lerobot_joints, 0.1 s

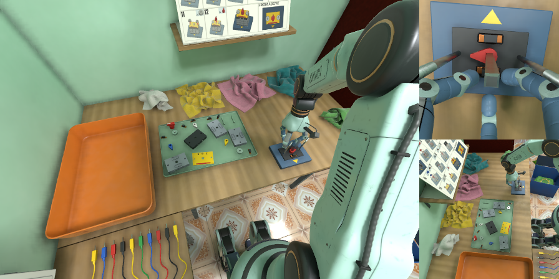R joints 24 25 105 -3 52 -91, 366 -198 46, -22 -2 -98, 34 94 -10, 28, tips 0 -21 147, 21 12 147, -18 10 147. Torso joints 196. Base. Camera 47 197 633, 55 -10 -83, -18 -98 0
{"j1.pos": 23.5, "j2.pos": 24.6, "j3.pos": 104.8, "j4.pos": -2.7, "j5.pos": 51.9, "j6.pos": -91.2, "grip.pos": 19, "thumb_x.pos": 0.0, "thumb_y.pos": -21.3, "thumb_z.pos": 146.8, "index_x.pos": 20.6, "index_y.pos": 12.0, "index_z.pos": 147.0, "middle_x.pos": -17.7, "middle_y.pos": 10.0, "middle_z.pos": 146.5, "t1.pos": 195.7, "forward.pos": 0.0, "left.pos": 0.0, "turn_left.pos": 0.0}

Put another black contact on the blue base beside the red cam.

{"j1.pos": 23.2, "j2.pos": 23.5, "j3.pos": 102.2, "j4.pos": -2.5, "j5.pos": 55.8, "j6.pos": -91.1, "grip.pos": 18, "thumb_x.pos": 0.0, "thumb_y.pos": -21.4, "thumb_z.pos": 146.8, "index_x.pos": 17.8, "index_y.pos": 10.4, "index_z.pos": 146.9, "middle_x.pos": -17.8, "middle_y.pos": 9.9, "middle_z.pos": 146.8, "t1.pos": 195.8, "forward.pos": -0.1, "left.pos": -0.2, "turn_left.pos": 0.0}
